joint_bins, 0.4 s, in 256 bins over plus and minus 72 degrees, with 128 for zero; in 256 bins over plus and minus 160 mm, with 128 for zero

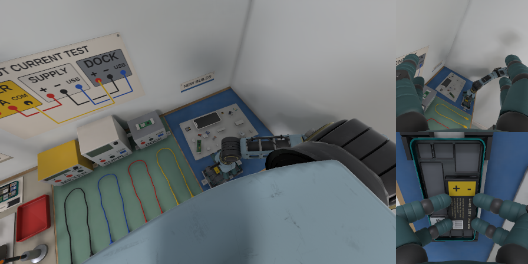R joints -7 58 -49 124 29 -73 57, 241 -228 26, 1 -1 -100, 100 1 1, 24, tips 19 -20 109, 19 20 109, -19 20 109, -19 -20 109. L joints 42 52 18 93 -51 94 -99, 427 312 651, 25 -96 -7, -88 -26 40, 112, tips 19 66 131, 19 -66 131, -19 -66 131, -19 66 131. Torso joints 899. Base. Head -28 60. Camera 111 -31 720, 44 -24 -87, -48 -88 0

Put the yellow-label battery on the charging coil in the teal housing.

128 128 128 128 128 128 128 20 128 127 129 128 129 128 128 129 128 128 127 129 128 128 128 128 128 128 128 255 128 128 128 128 128 128 128 128 128 128 128 128 128 128 128 128 128 128
